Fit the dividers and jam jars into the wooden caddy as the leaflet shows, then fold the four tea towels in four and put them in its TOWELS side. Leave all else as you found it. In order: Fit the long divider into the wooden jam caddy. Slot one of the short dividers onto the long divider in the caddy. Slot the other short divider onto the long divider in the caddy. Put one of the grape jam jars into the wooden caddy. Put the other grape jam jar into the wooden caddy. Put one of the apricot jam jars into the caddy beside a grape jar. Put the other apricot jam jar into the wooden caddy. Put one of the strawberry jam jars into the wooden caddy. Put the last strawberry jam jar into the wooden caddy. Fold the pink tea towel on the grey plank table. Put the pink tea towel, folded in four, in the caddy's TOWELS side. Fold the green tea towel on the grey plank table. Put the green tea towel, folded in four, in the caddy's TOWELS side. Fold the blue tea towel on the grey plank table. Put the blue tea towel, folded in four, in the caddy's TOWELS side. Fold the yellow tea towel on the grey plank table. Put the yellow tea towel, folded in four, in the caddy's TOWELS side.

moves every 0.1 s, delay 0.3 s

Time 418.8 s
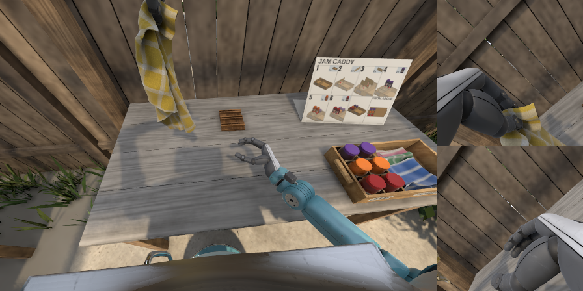C553 R519612327404500529529500596040t515520624i521574625m504574625e597605231 L472522339497596526509526404000t514463625i521451625m503451625e410487270

hold
hold
hold
hold
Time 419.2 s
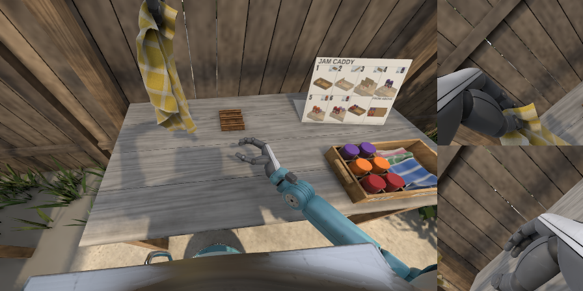C553 R519611327404500529529500596040t515520624i521574625m504574625e597604231 L472522339497596526509526404000t514463625i521451625m503451625e410487270

hold
hold
hold
hold
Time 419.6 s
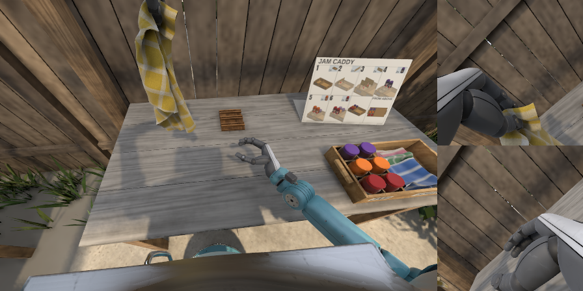C553 R519611327404500529529500596040t515520624i521574625m504574625e597604231 L472522339497596526509526404000t514463625i521451625m503451625e410487270

hold
hold
hold
hold
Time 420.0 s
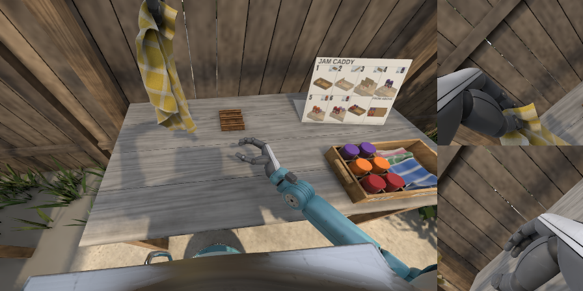C553 R519611327404500529529500596040t515520624i521574625m504574625e597604231 L472522339497596526509526404000t514463625i521451625m503451625e410487270

hold
hold
hold
hold
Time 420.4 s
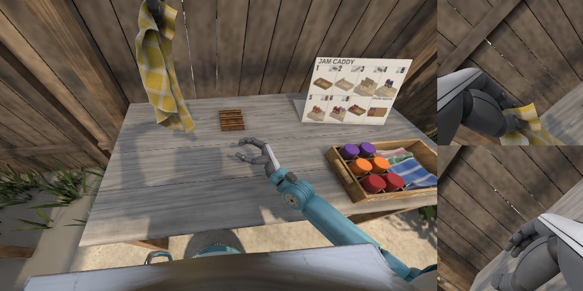C553 R519611327404500529529500596040t515520624i521574625m504574625e597604231 L472522339497596526509526404000t514463625i521451625m503451625e410487270

hold
hold
hold
hold
